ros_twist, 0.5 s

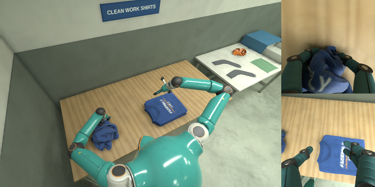R 457 -271 305, 50 9 -86, 17 -98 0, 80, tips 0 -49 146, 12 48 147, -12 48 147. L 563 204 20, 22 0 -98, -1 -100 0, 53, tips 0 36 145, 12 -30 147, -12 -39 146. Base. Camera -76 219 1099, 56 -33 -76, -47 -88 4

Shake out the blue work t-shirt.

right_twist: {linear: {x: 0.000, y: 0.000, z: 0.000}, angular: {x: 0.00, y: 0.00, z: 0.00}}
right_gripper: {position: 0.080}
right_thumb: {thumb_x: 0.000, thumb_y: 0.000, thumb_z: 0.000}
right_index: {index_x: 0.000, index_y: 0.000, index_z: 0.000}
right_middle: {middle_x: 0.000, middle_y: 0.000, middle_z: 0.000}
left_twist: {linear: {x: 0.000, y: 0.000, z: 0.000}, angular: {x: 0.00, y: 0.00, z: 0.00}}
left_gripper: {position: 0.037}
left_thumb: {thumb_x: 0.000, thumb_y: -0.014, thumb_z: 0.000}
left_index: {index_x: 0.000, index_y: 0.015, index_z: 0.000}
left_middle: {middle_x: 0.000, middle_y: 0.007, middle_z: 0.000}
cmd_vel: {linear: {x: 0.000, y: 0.000}, angular: {z: 0.000}}
